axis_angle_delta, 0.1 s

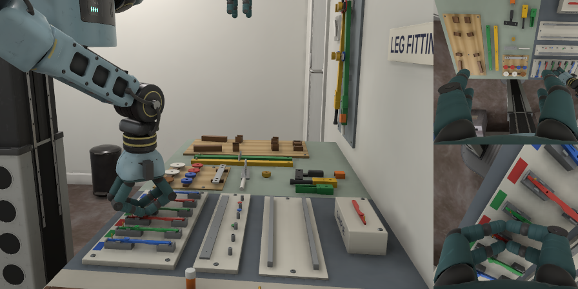R 276 -247 10, -5 7 -100, 82 57 0, 0, tips 19 -6 109, 19 7 109, -19 8 109, -19 -8 109. L 434 125 409, 0 0 -100, 0 -100 0, 112, tips 19 66 131, 19 -66 131, -19 -66 131, -19 66 131. Base. Camera 515 -957 316, -13 97 -23, 99 13 -1

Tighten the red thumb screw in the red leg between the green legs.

right position: 0.2 0.1 0.0; rotation: -0.01 0.00 -1.00 8.3; gripper: 0.4; thumb: 0.0 -0.5 0.0; index: 0.0 0.4 0.0; middle: 0.0 0.3 0.0; ring: 0.0 -0.3 0.0
left position: 0.0 0.0 0.0
base: 0.0 0.0 0.0
